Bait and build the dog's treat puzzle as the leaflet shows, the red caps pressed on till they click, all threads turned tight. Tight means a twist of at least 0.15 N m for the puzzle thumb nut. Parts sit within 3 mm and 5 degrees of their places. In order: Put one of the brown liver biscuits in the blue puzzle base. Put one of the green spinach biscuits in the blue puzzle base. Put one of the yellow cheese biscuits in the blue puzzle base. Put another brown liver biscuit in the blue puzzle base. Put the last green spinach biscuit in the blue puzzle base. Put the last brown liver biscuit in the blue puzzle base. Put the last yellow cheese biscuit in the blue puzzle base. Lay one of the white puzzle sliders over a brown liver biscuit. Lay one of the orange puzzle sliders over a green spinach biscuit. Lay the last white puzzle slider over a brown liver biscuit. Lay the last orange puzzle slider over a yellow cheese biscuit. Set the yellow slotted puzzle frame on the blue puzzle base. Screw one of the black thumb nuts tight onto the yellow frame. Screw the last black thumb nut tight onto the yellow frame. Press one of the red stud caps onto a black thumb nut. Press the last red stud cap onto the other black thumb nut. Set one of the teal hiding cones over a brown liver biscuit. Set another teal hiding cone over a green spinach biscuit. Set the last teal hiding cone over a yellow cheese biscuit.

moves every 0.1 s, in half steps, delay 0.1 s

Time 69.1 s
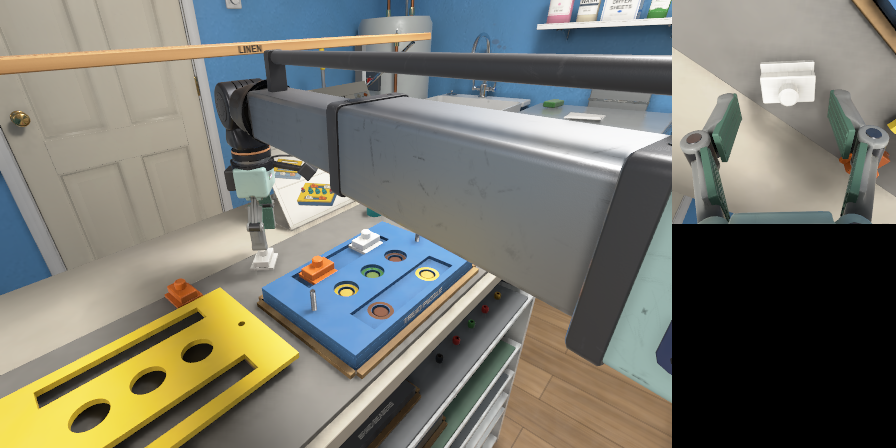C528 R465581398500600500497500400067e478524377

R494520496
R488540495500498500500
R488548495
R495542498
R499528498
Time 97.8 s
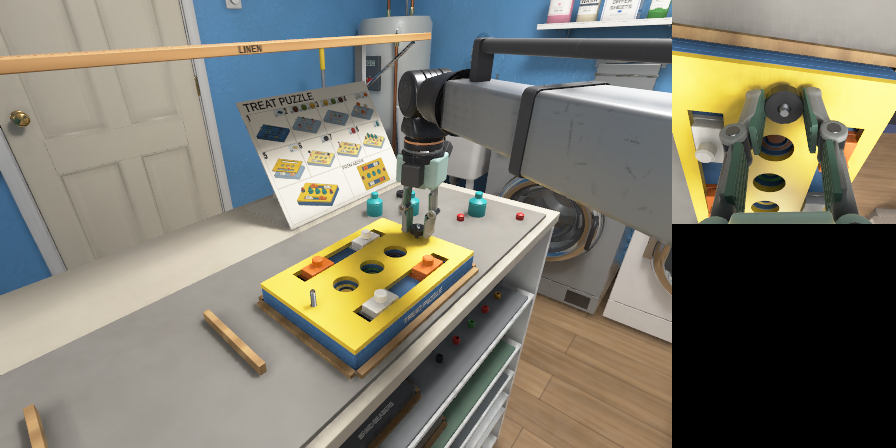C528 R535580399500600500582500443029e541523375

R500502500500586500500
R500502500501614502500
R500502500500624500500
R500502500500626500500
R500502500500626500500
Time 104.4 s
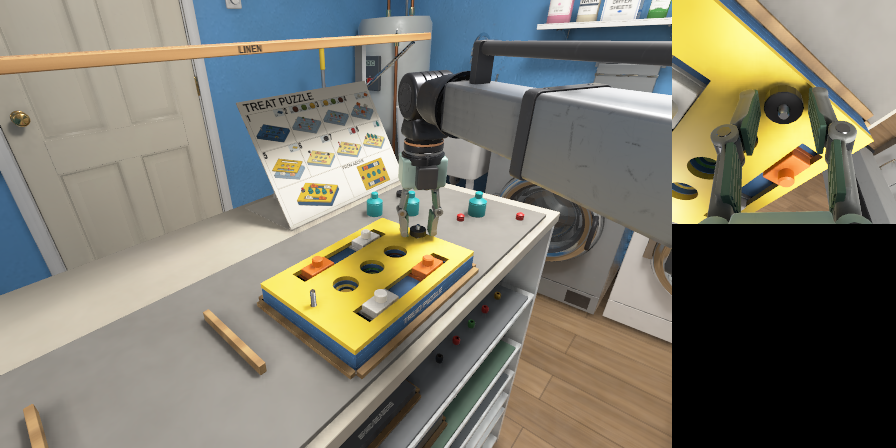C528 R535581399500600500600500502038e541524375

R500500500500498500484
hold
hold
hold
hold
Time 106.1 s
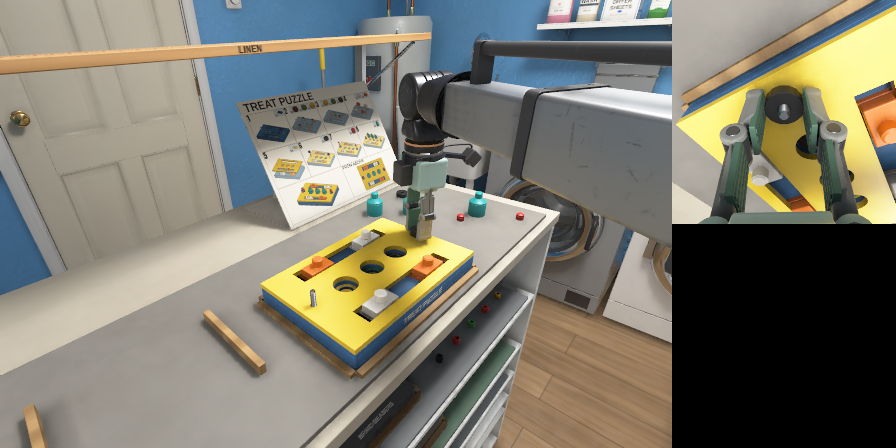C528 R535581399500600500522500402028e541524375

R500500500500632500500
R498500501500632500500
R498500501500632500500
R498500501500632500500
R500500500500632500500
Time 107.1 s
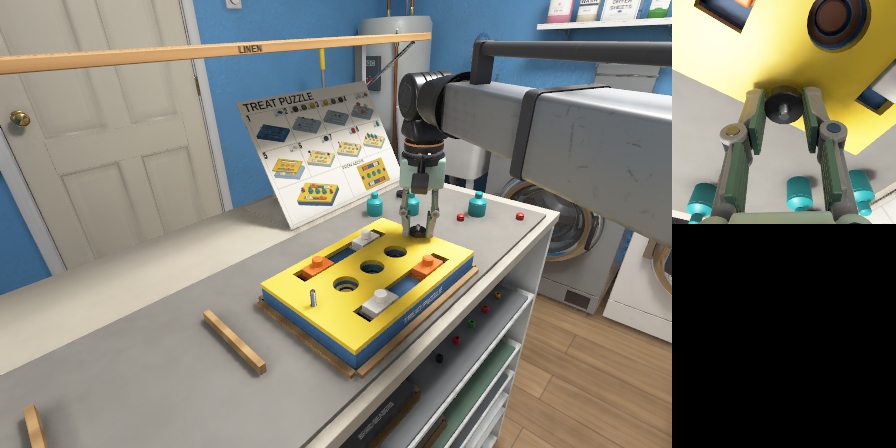C528 R535581399500600500405500530028e541524375

R501500502500632500500
R500500500500632500500
R500500500500632500500
R500500500500630500500
R500500500500630500500
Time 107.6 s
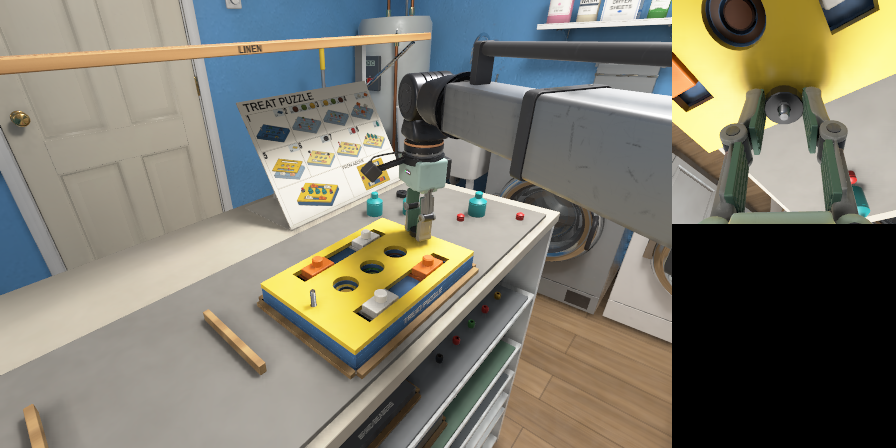C528 R535581399500600500478500598028e541524375

R500500500500632500500
R500500500500632500500
R500500500500632500500
R500500500500624500500
R500500500500586500500
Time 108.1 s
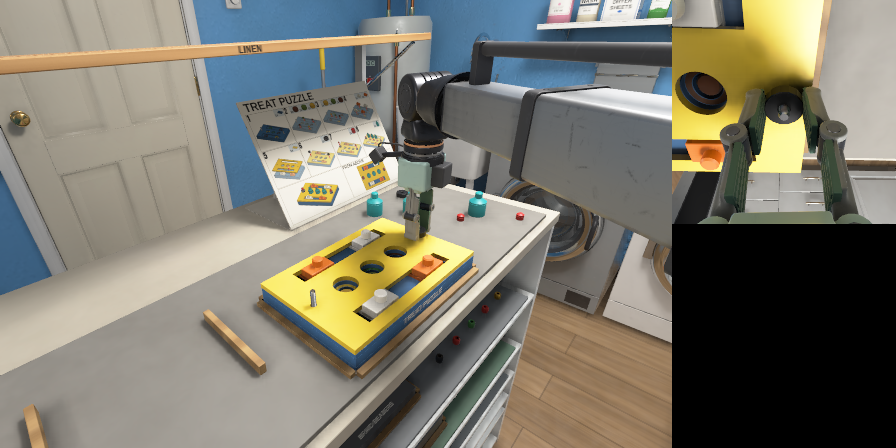C528 R535581399500600500573500568028e541524375

hold
R500500500500512500500
hold
hold
R500500500500500500510
hold
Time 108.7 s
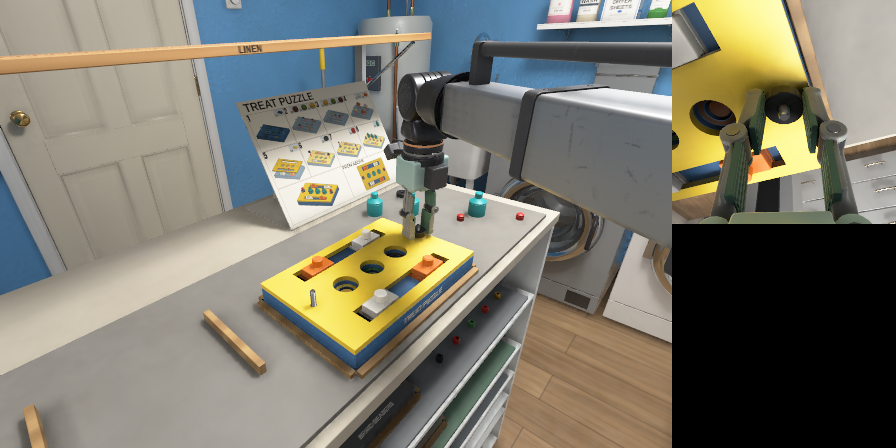C528 R535581399500600500589500545028e541524375

hold
hold
R500500500500492500500
R500500500500454500500
R500500500500410500500
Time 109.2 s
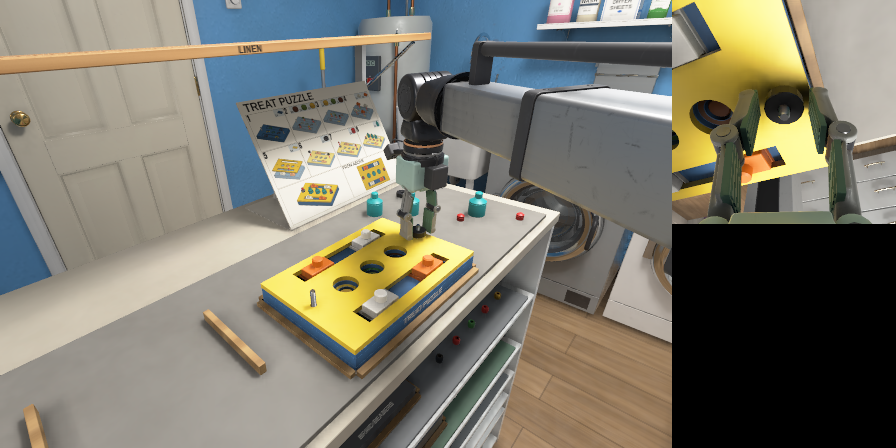C528 R535581399500600500588500547038e541524375

R500500500498380501500
R500500500498370501500
R500500500500368500500
R500500500500368500500
R500500500500368500500
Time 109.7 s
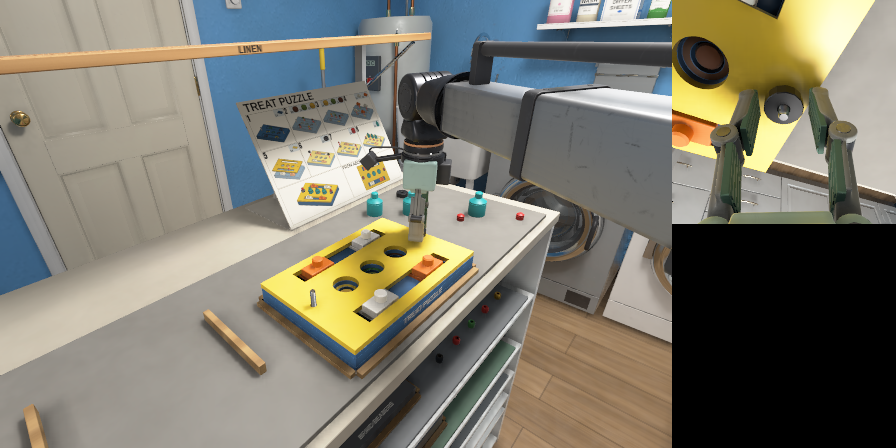C528 R535581399500600500522500598038e541524375

R500500500500368500500
R500500500500370500500
R500500500500370500500
R500500500500368500500
R500500500500368500500
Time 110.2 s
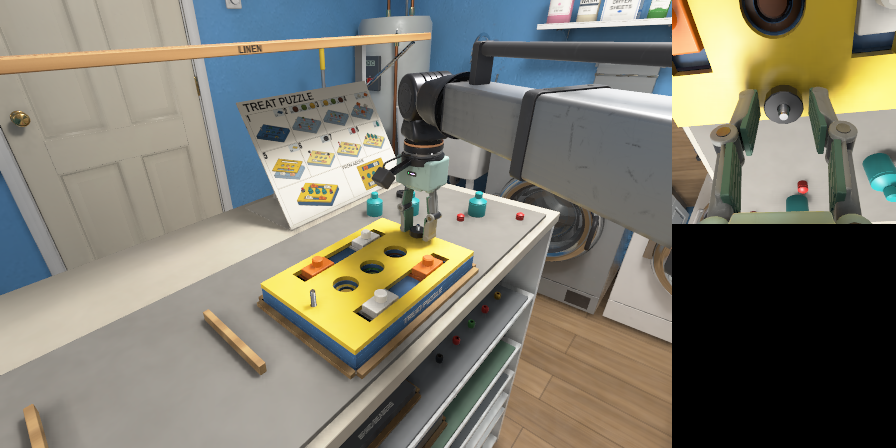C528 R535581399500600500420500560038e541524375

R500500500500368500500
R500500500500368500500
R500500500500368500500
R500500500500368500500
R500500500500370500500
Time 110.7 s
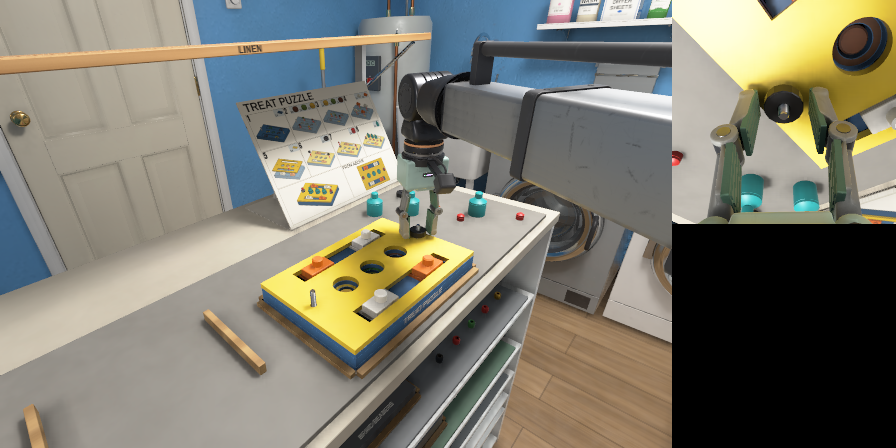C528 R535581399500600500404500471038e541524375

R500500500500370500500
R500500500500368500500
R500500500500368500500
R500500500500368500500
R500500500500368500500
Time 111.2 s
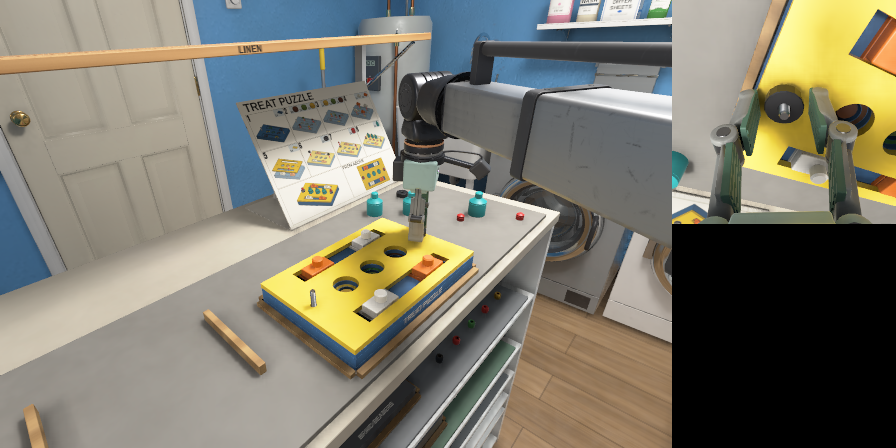C528 R535581399500600500477500403038e541524375

R500500500500368500500
R500500500500368500500
R500500500500368500500
R500500500500370500500
R500500500500370500500
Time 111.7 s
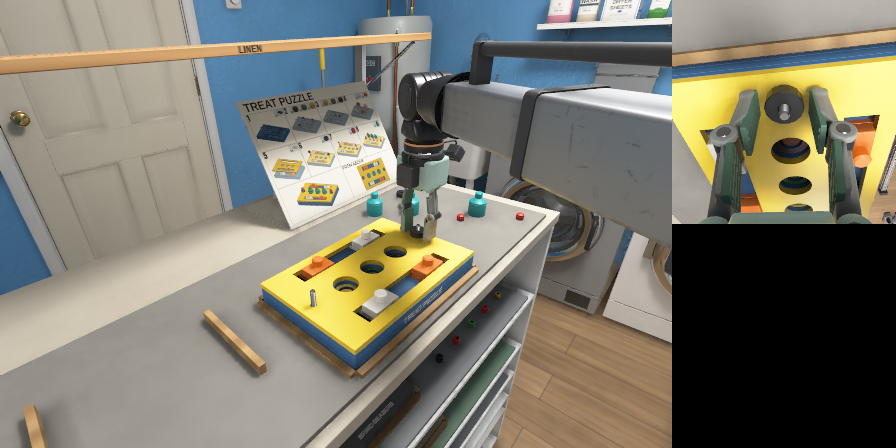C528 R535581399500600500573500432038e541524375

R500500500501376502500
R500500500501414502500
hold
R500500500500488500500
R500500500500498500484
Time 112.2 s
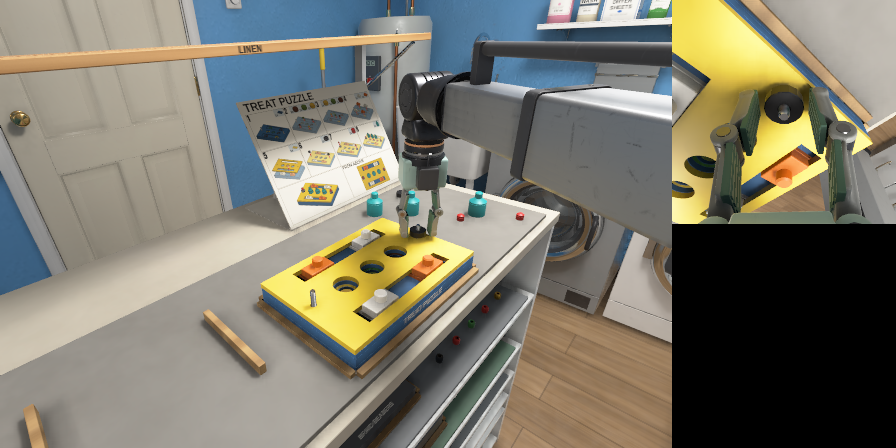C528 R535581399500600500600500503038e541524375

hold
hold
hold
hold
hold
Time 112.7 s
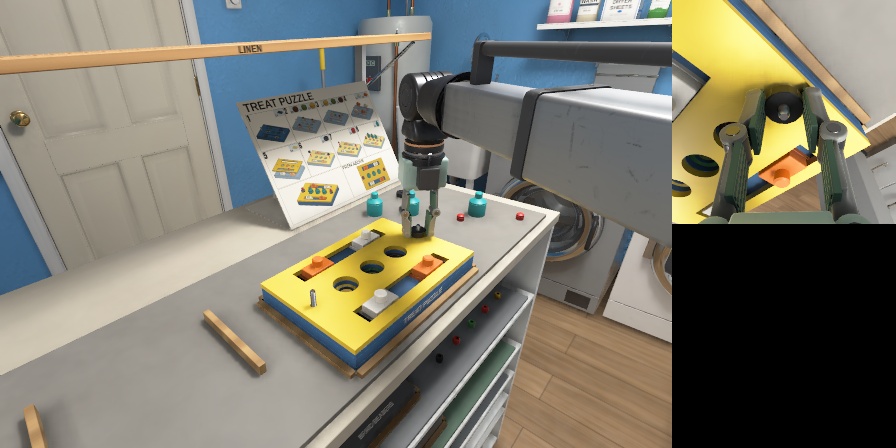C528 R535581399500600500600500504028e541524375

R500502500500546500494
R500502500500594500500
R500502500500624500500
R500502500500630500500
R500502500500630500500
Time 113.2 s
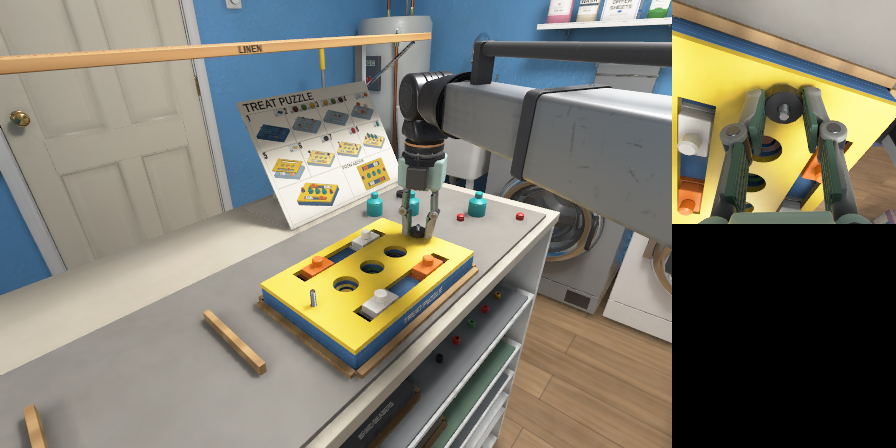C528 R535581399500600500587500450028e541524375

R500502500500632500500
R500502500500632500500
R500502500500632500500
R500502500500632500500
R500502500498632501500
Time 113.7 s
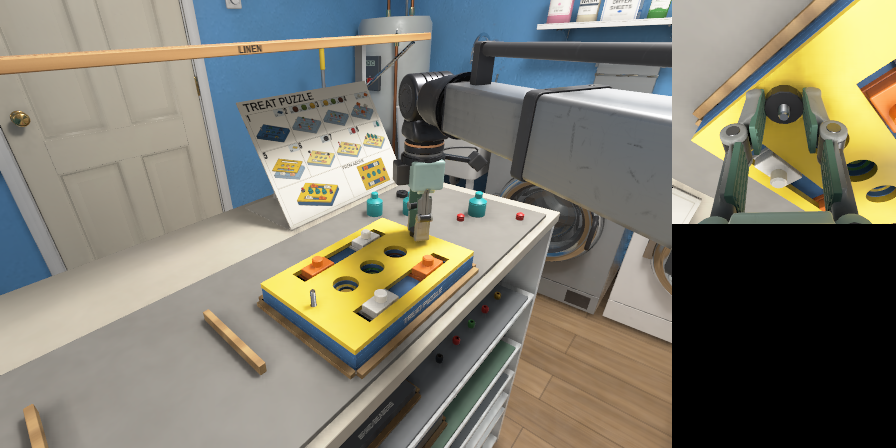C528 R535581399500600500490500400028e541524374

R500502500498632501500
R500502500500632500500
R500502500500632500500
R500502500500632500500
R500502500500632500500
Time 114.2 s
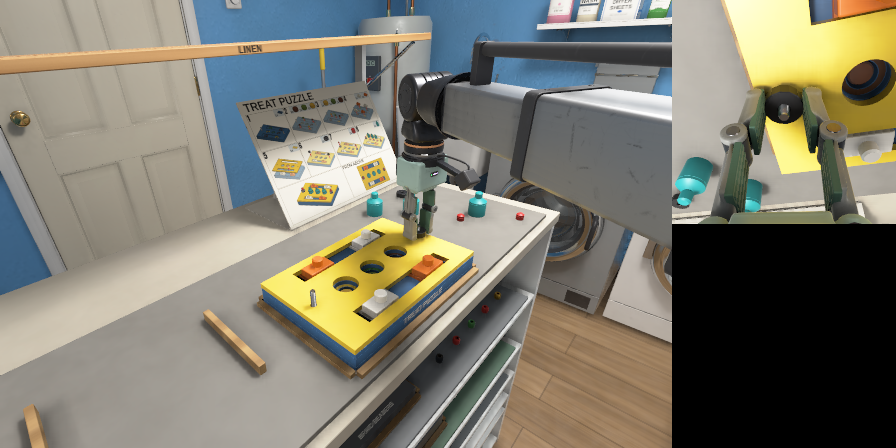C528 R535581399500600500409500459028e541524375

R500502500500630500500
R500502500500630500500
R500502500500632500500
R500502500500632500500
R500502500500632500500
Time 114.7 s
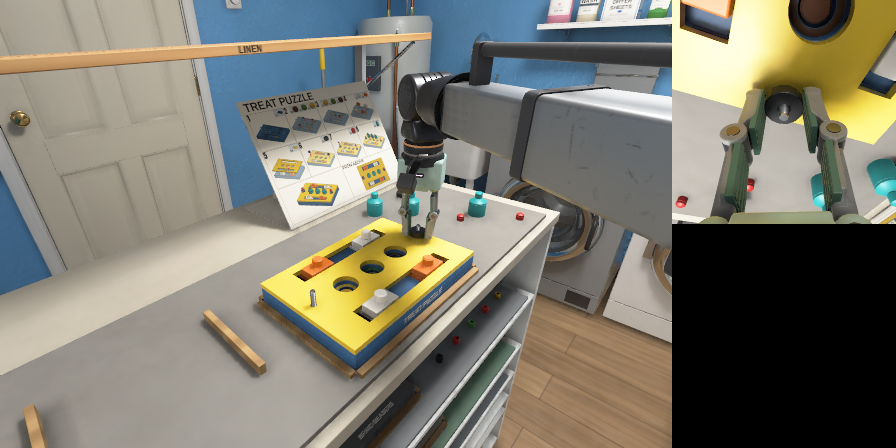C528 R535581399500600500413500549028e541524375

R500502500500632500500
R500502500500632500500
R500502500500632500500
R500502500500632500500
R500502500500632500500
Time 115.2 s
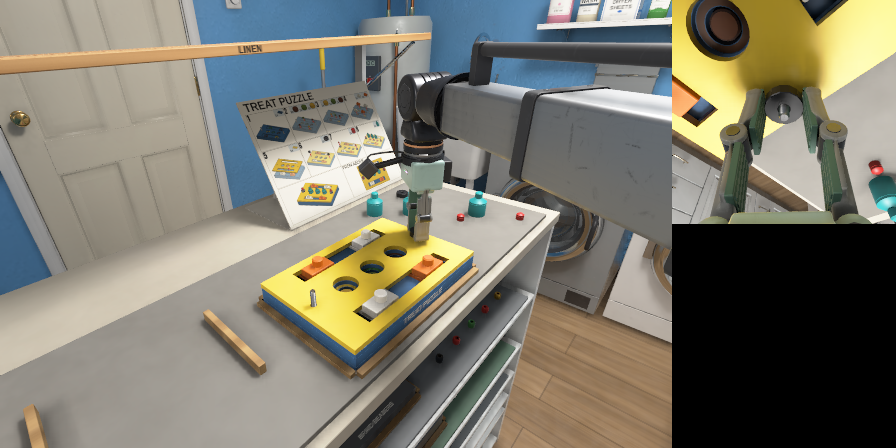C528 R535581399500600500499500600028e541524375

R500502500500632500500
R500502500500632500500
R500502500500624500500
R500502500500584500500
R500502500500542500500
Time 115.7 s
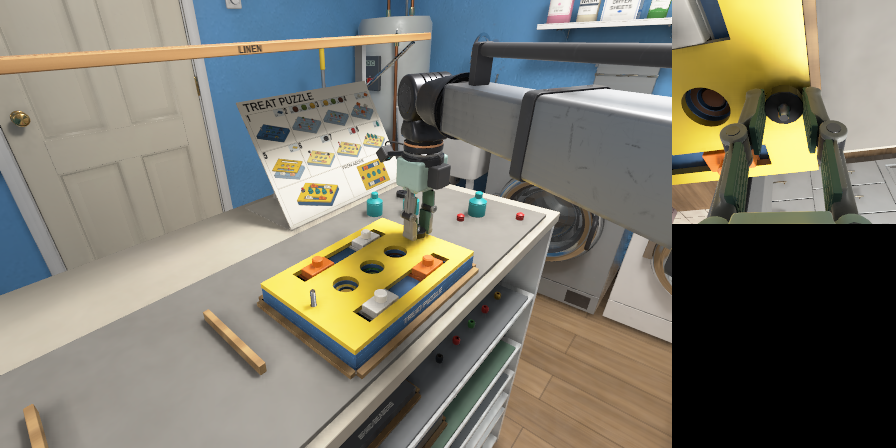C528 R535581399500600500584500554028e541524375

hold
hold
hold
R500502500500498500510
hold
hold
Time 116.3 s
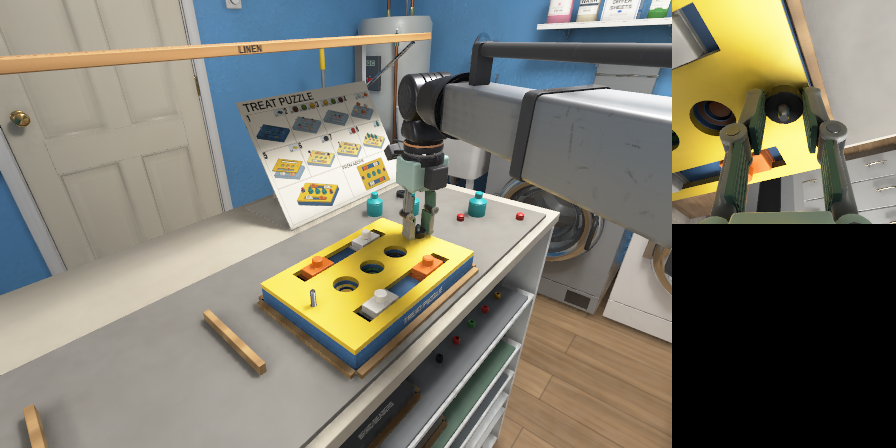C528 R535581399500600500589500545028e541524375

hold
R500498500502492499500
R500498500500454500500
R500500500500410500500
R500500500500380500500
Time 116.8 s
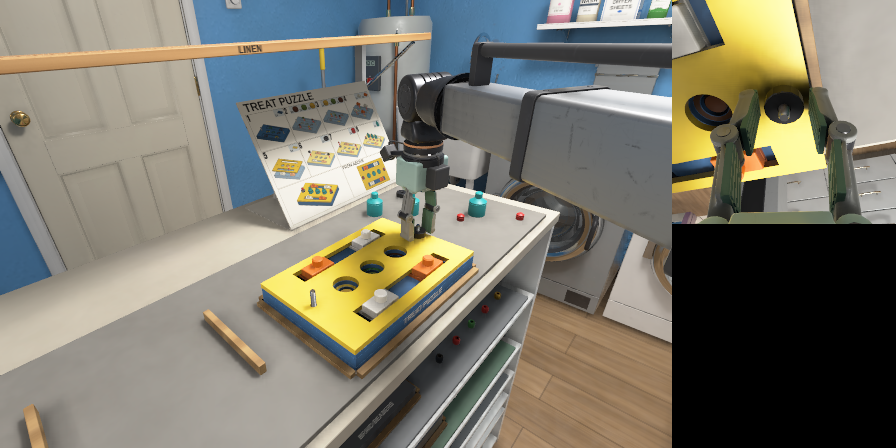C528 R535581399500600500580500560038e541524375

R500500500501370502500
R500500500500368500500
R500500500500368500500
R500500500500368500500
R500500500500368500500
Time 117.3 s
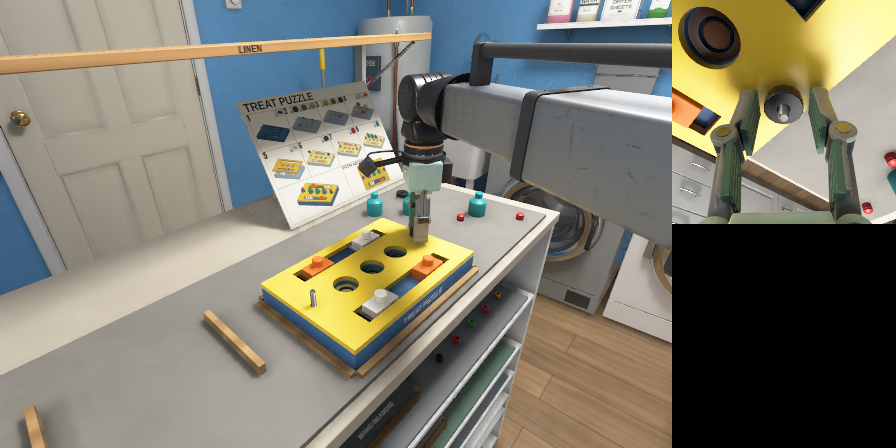C528 R535581399500600500491500600038e541524375

R500500500500368500500
R500500500500370500500
R500500500500370500500
R500500500500368500500
R500500500500368500500
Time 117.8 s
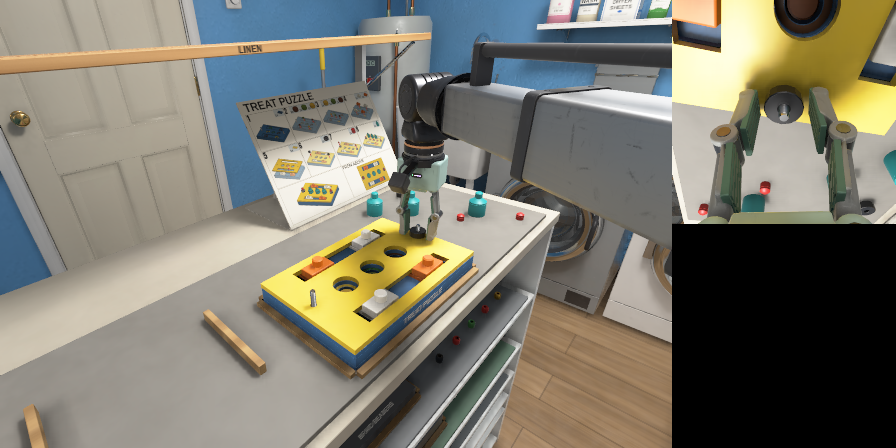C528 R535581399500600500409500542038e541524375

R500500500500368500500
R500500500500368500500
R500500500500368500500
R500500500500368500500
R500500500500370500500
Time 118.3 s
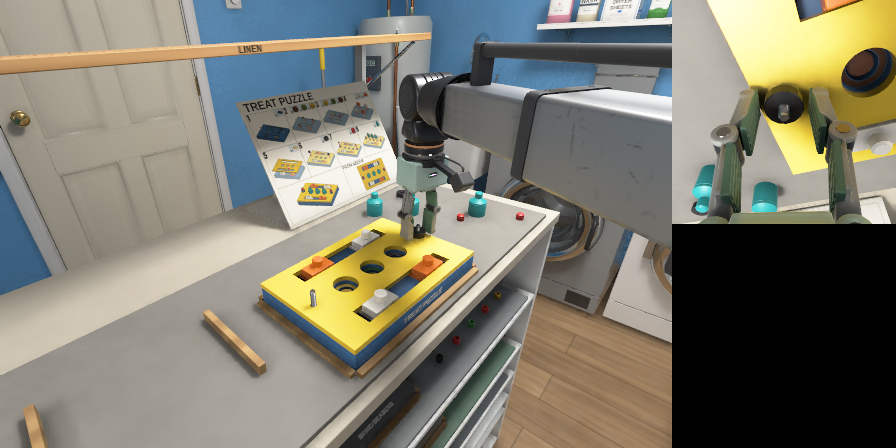C528 R535581399500600500418500443038e541524375

R500500500500370500500
R500500500502368499500
R500500500502368499500
R500500500500368500500
R500500500500368500500
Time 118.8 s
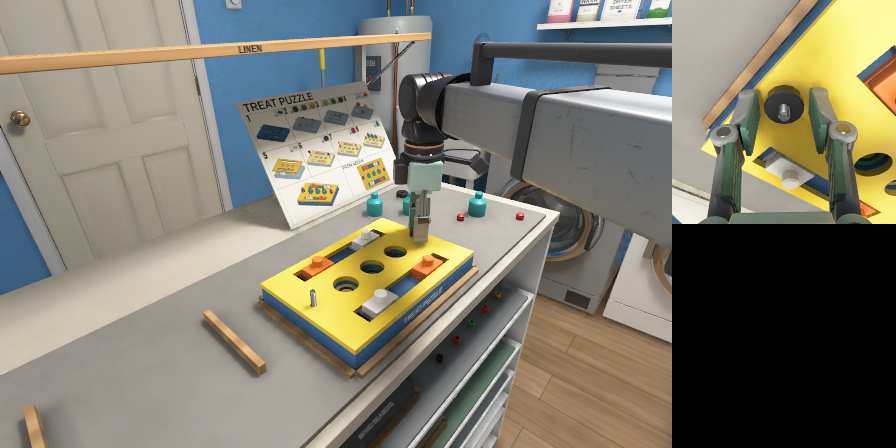C528 R535581399500600500508500400038e541524375

R500500500500368500500
R500500500500368500500
R500500500500368500500
R500500500500370500500
R500500500500376500500
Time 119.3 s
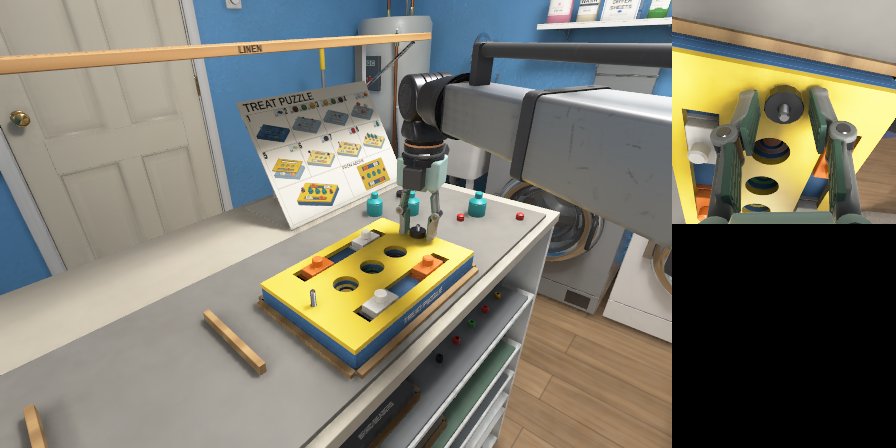C528 R535581399500600500594500467038e541524375

R500500500500414500500
hold
hold
R500500500500498500484
hold
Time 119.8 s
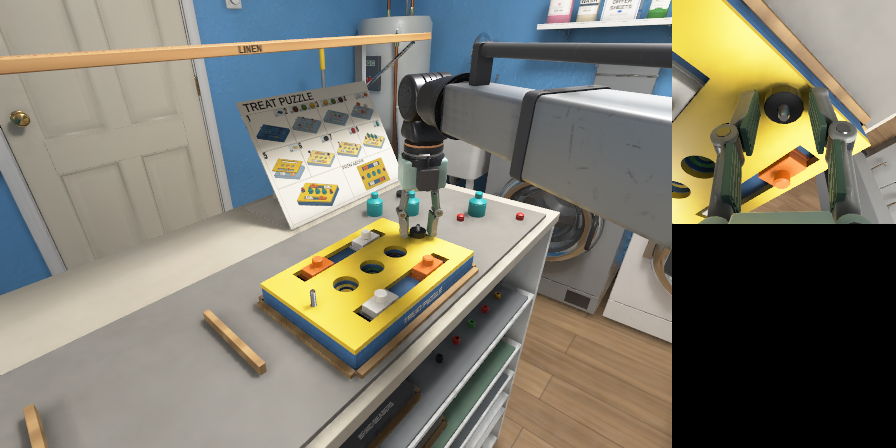C528 R535581399500600500600500504038e541524375

hold
hold
hold
hold
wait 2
R500500500500548500500
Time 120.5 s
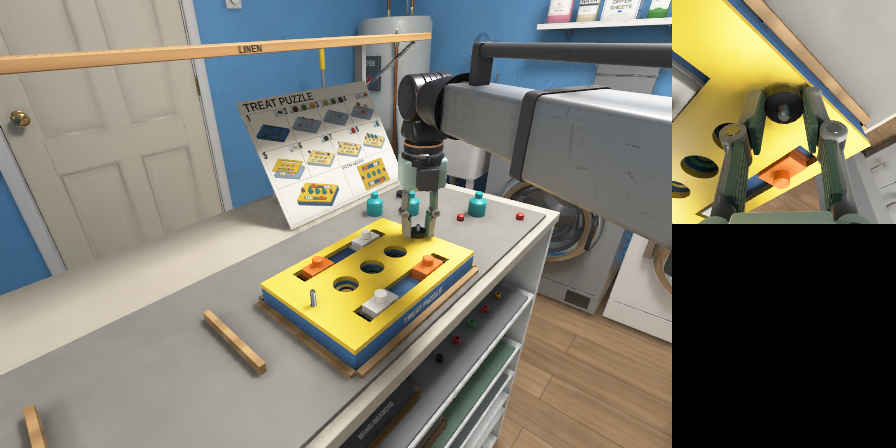C528 R535581399500600500600500505029e541524375

R500500500500594500500
R500500500500624500500
R500500500500630500500
R500500500500632500500
R500500500500632500500
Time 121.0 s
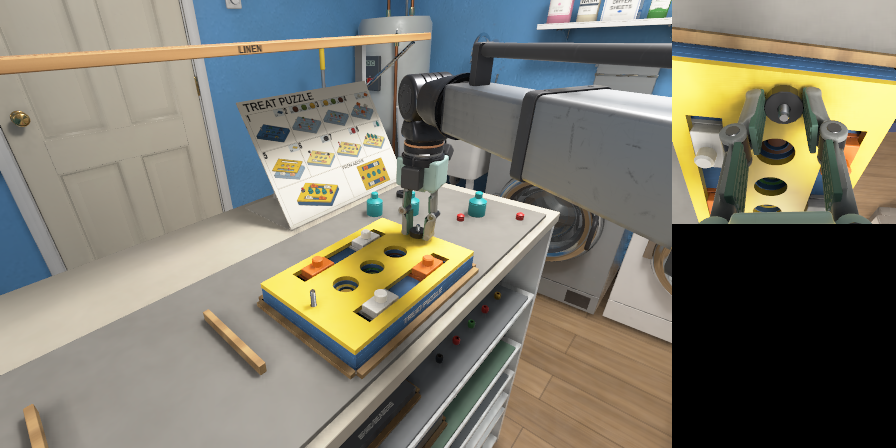C528 R535581399500600500574500433029e541524375

R500500500500632500500
R500500500500630500500
R500500500500630500500
R500500500500632500500
R500500500500632500500
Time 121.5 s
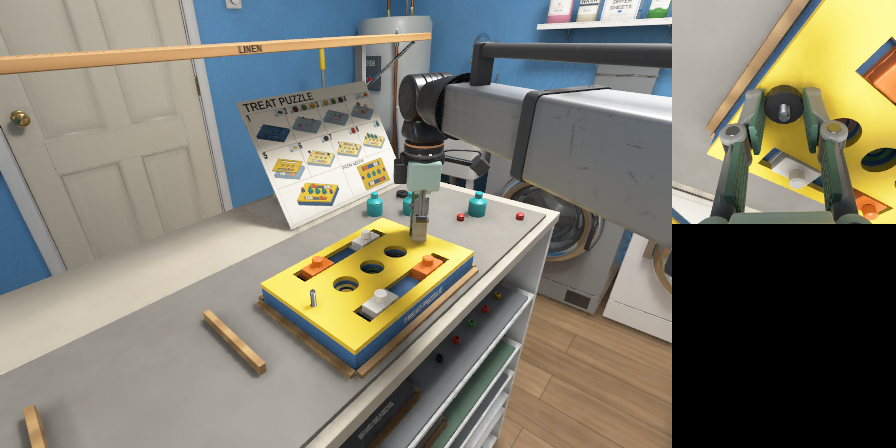C528 R535581399500600500480500402029e541524375

R500500500500632500500
R500500500500632500500
R500500500500632500500
R500500500500632500500
R500500500500632500500
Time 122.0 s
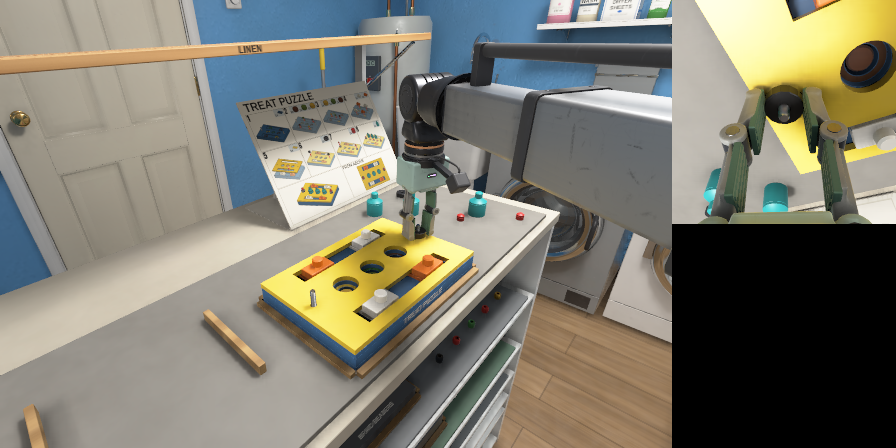C528 R535582399500600500405500468029e541525375

R500500500499632498500
R500500500499632498500
R500500500500632500500
R500500500500632500500
R500500500500630500500
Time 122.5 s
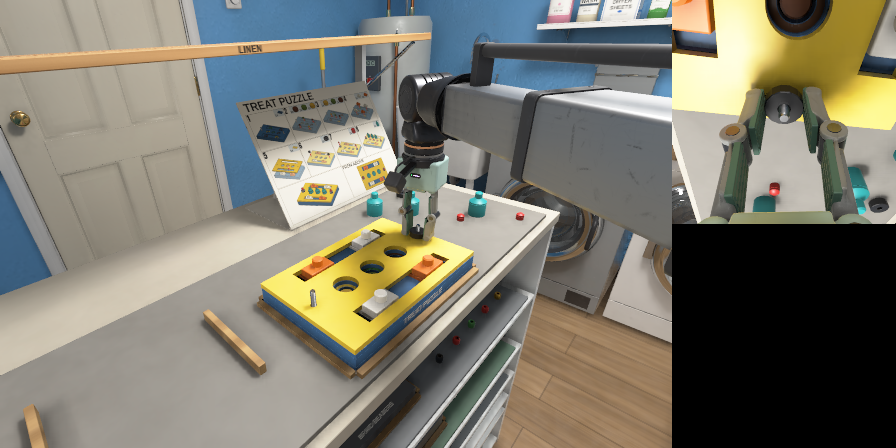C528 R535582399500600500432500574029e541525375

R500500500500630500500
R500500500500632500500
R500500500500632500500
R500500500500632500500
R500500500498632501500
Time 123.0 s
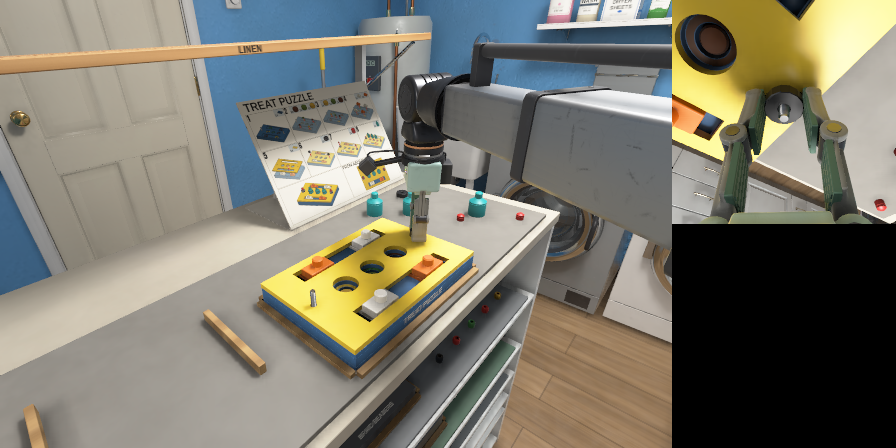C528 R535582399500600500519500598029e541525374

R500500500498632501500
R500500500498624501500
R500500500500586500500
hold
hold
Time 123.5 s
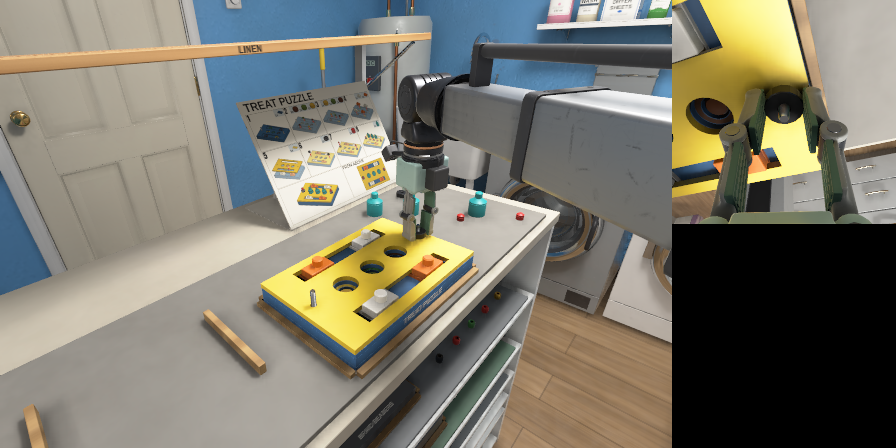C528 R535582399500600500588500548029e541525375

hold
hold
R500500500500500500510
R500500500500500500509
hold
hold
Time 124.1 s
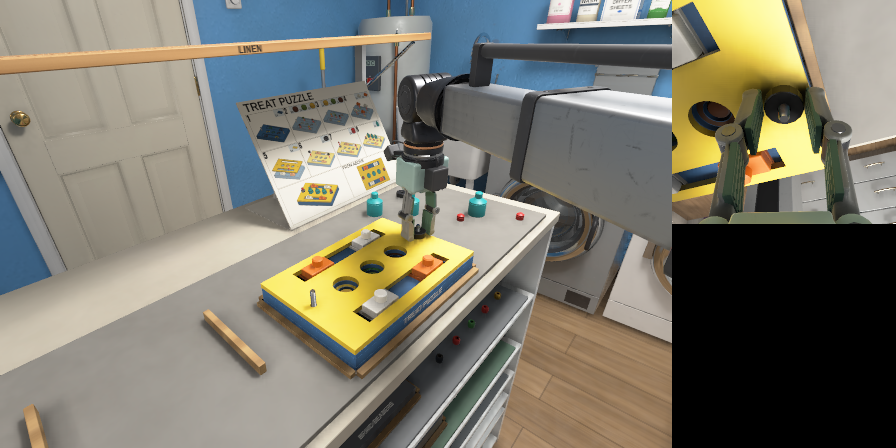C528 R535582399500600500589500546038e541525375

R500500500500476500500
R500500500500432500500
R500500500500392500500
R500500500500374500500
R500500500500370500500
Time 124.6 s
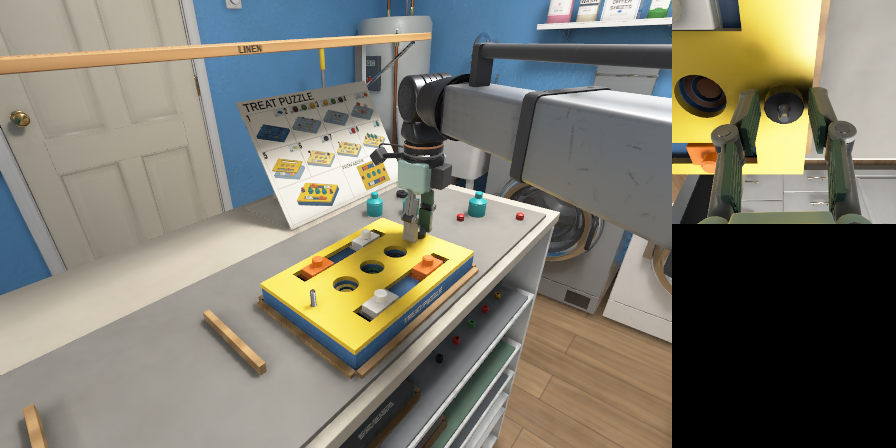C528 R535582399500600500560500580038e541525375

R500500500500370500500
R500500500500368500500
R500500500500368500500
R500500500500368500500
R500500500499370498500
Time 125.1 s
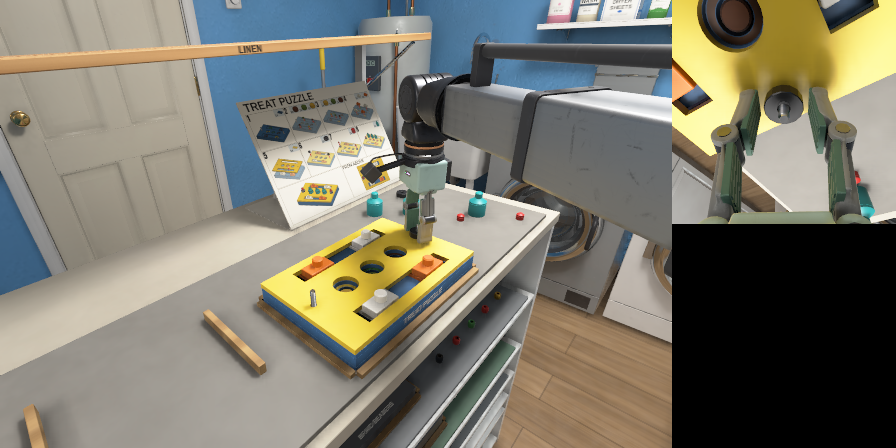C528 R535582399500600500461499592038e541525374

R500500500499370498500
R500500500500370500500
R500500500500368500500
R500500500500368500500
R500500500500368500500
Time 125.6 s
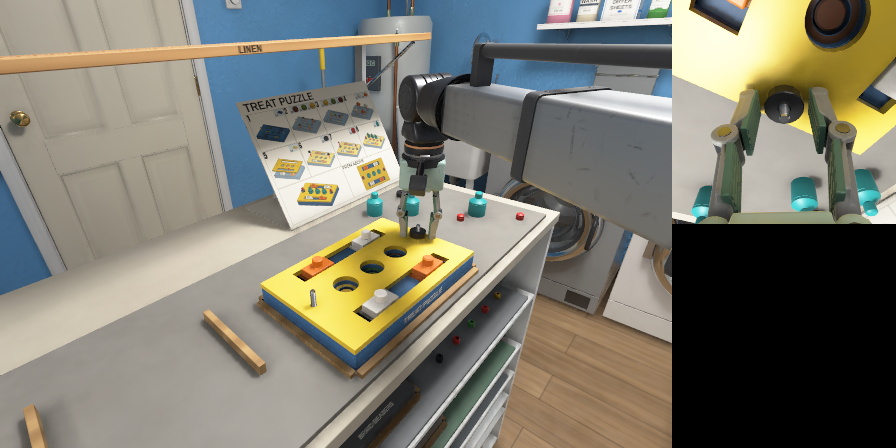C528 R535582399500600500401500513038e541525375

R500500500500370500500
R500500500500370500500
R500500500500368500500
R500500500500368500500
R500500500500368500500
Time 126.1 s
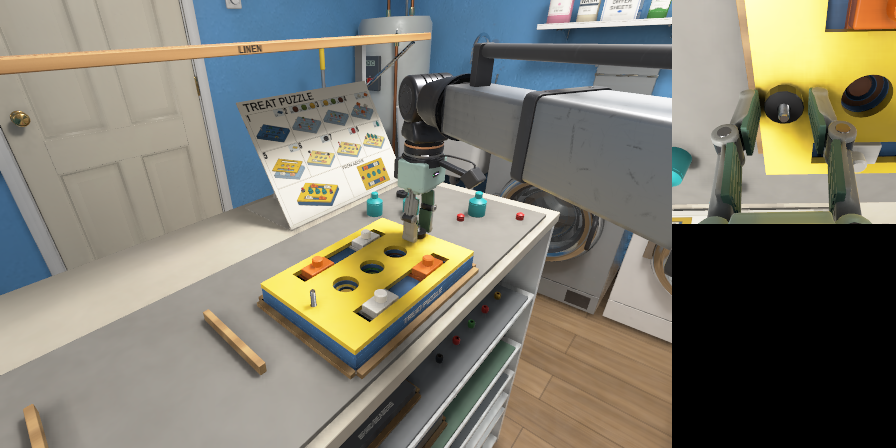C528 R535582399500600500447500415038e541525375

R500500500500370500500
R500500500500370500500
R500500500502368499500
R500500500502368499500
R500500500500368500500
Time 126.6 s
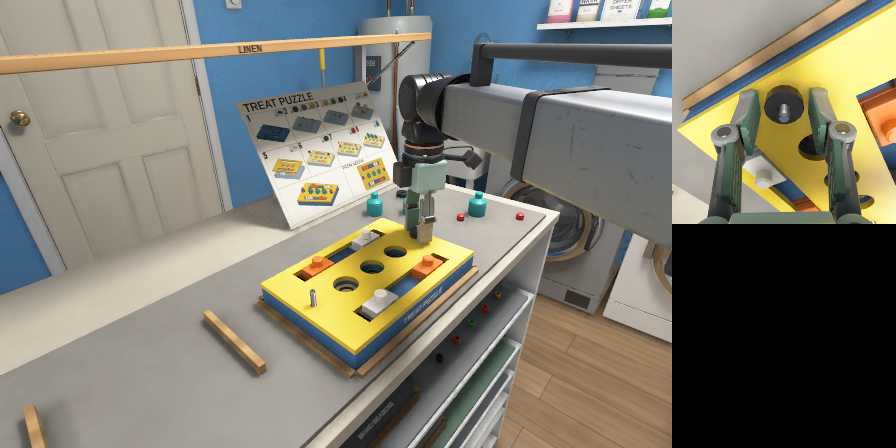C528 R535582399500600500538500407038e541525375

R500500500500370500500
R500500500500394500500
R500500500500438500500
hold
hold
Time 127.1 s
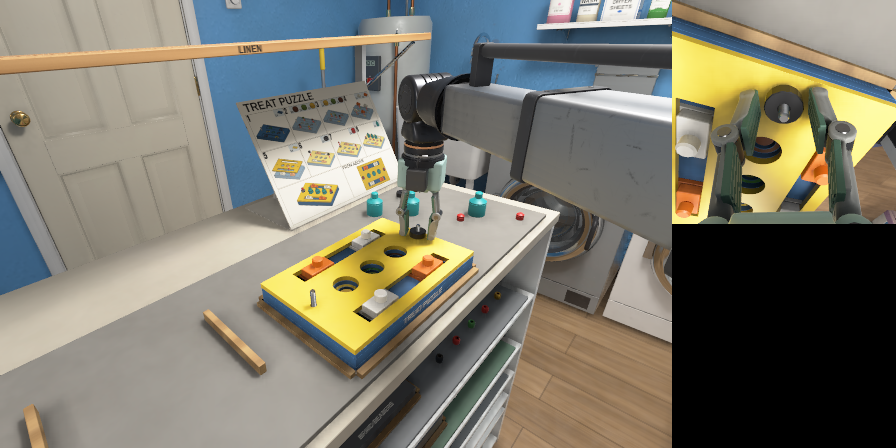C528 R535582399500600500592500461038e541525375

R500500500500500500484
hold
hold
hold
hold
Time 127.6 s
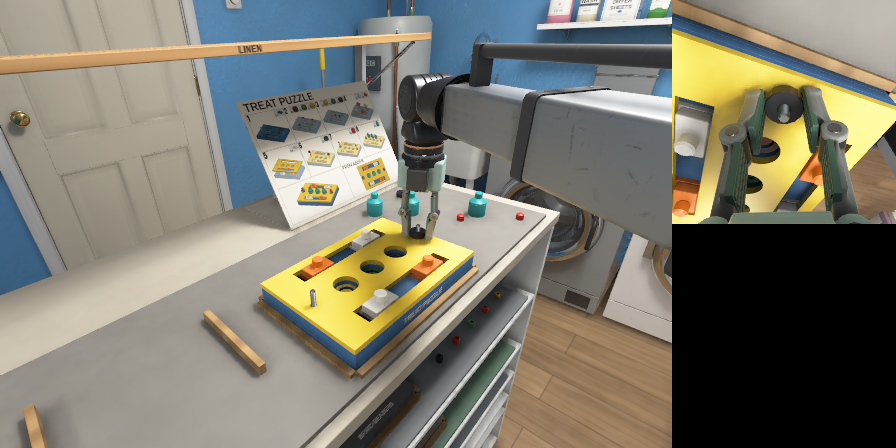C528 R535582399500600500592500462029e541525375

hold
hold
R500500500500500500504
hold
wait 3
R500500500500544500500
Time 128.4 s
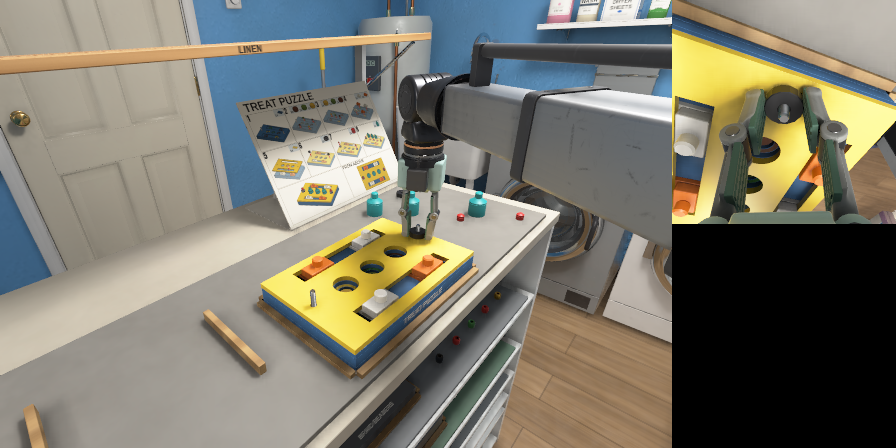C528 R535582399500600500592500462029e541525375

R500502500500588500500
R500502500500618500500
R500502500500624500500
R500502500500626500500
R500502500500626500500
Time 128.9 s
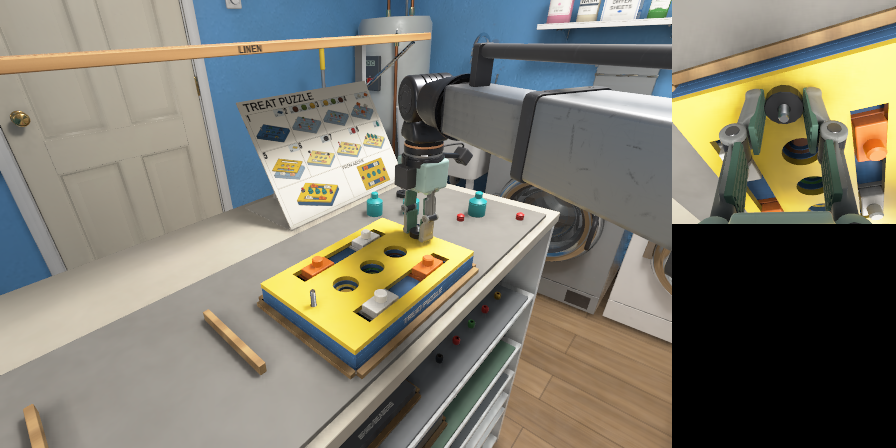C528 R535582399500600500543500410029e541525375

R500502500500626500500
R500502500500626500500
R500502500500626500500
R500502500500626500500
R500502500500626500500
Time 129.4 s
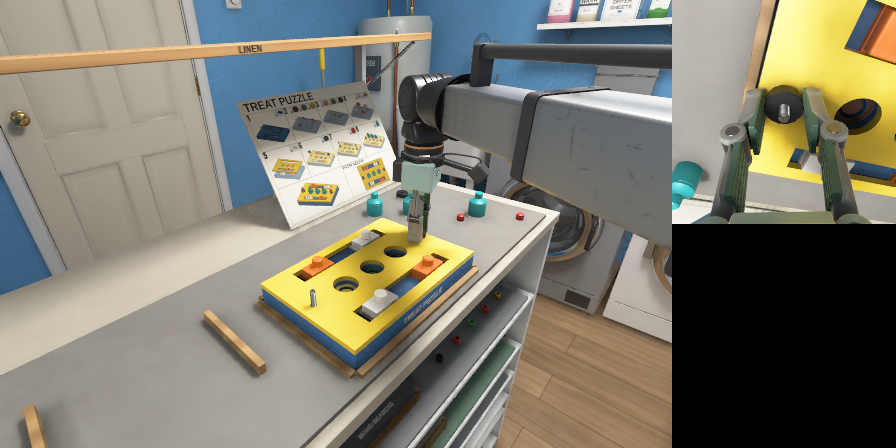C528 R535582399500600500439500421029e541525375

R500502500500624500500
R500502500500624500500
R500502500500618500500
R500502500500582500500
R500502500500542500500
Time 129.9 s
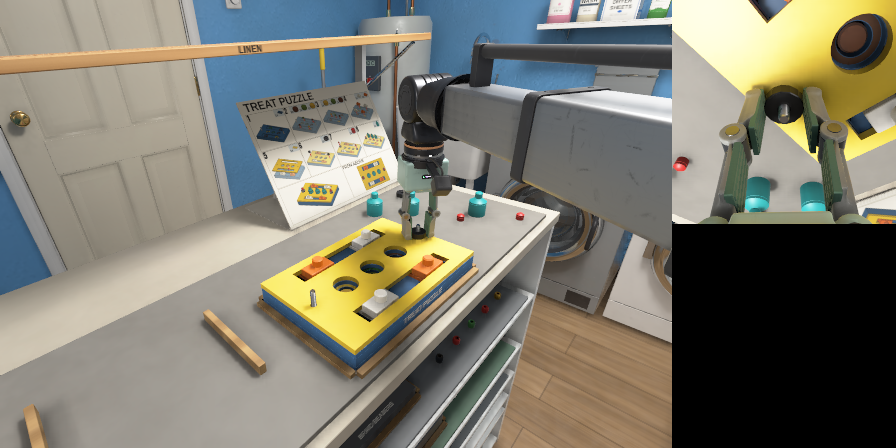C528 R535582399500600500400500498029e541525375

hold
hold
hold
R500500500500502500510
R500500500500500500509
hold
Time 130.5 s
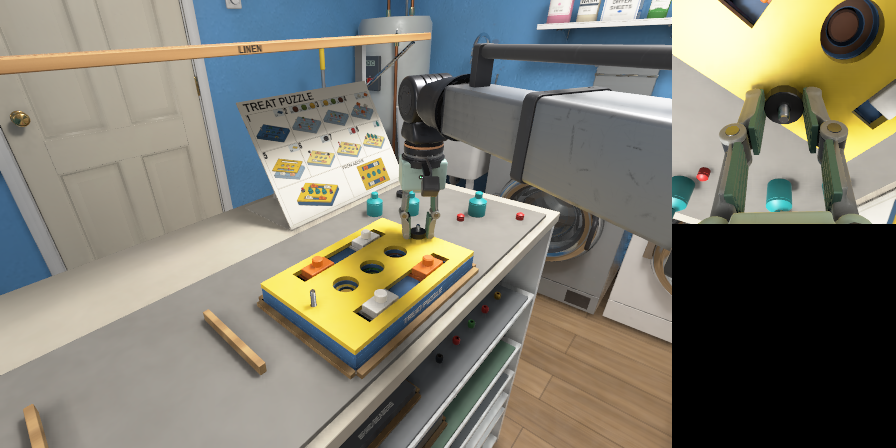C528 R535582399500600500400500504029e541525375

hold
R501496502
R501478506500494500500
R502458513500486500500
R502454530500472500500
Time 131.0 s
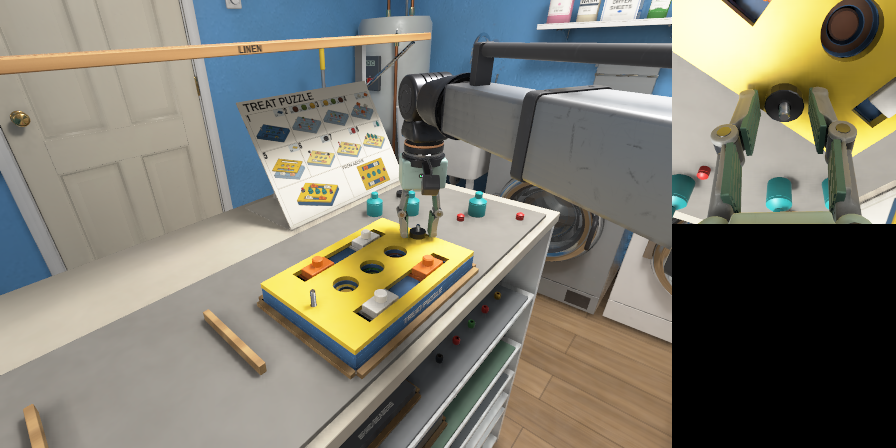C528 R535580399500600500400500502038e541522376

R503464547500464500503
R503478561500458500500
R505488564500456500504
R506494566500456500500
R506496566500456500505
